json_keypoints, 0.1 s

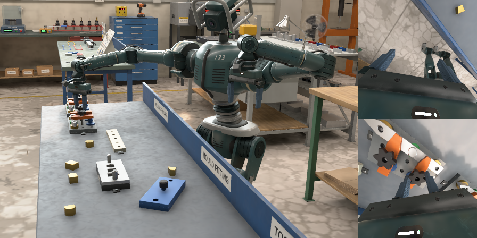R 407 -597 95, 0 0 -100, 30 -96 0, 38. L 339 359 285, 0 0 -100, 0 -100 0, 110. Base. Camera 1629 1293 666, -69 -67 -27, -70 71 2
{"right": {"points": [407.1, -597.8, 215.1, 398.3, -569.8, 95.2, 415.4, -625.1, 95.0]}, "left": {"points": [339.3, 358.7, 404.7, 339.5, 293.7, 284.8, 339.2, 423.7, 284.7]}, "base": [0.0, 0.0, 0.000]}

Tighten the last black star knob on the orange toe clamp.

{"right": {"points": [404.7, -598.1, 215.2, 399.4, -574.4, 95.3, 413.6, -620.5, 95.2]}, "left": {"points": [338.9, 358.6, 405.0, 339.1, 293.5, 285.1, 338.9, 423.5, 285.0]}, "base": [0.1, 0.1, 0.000]}
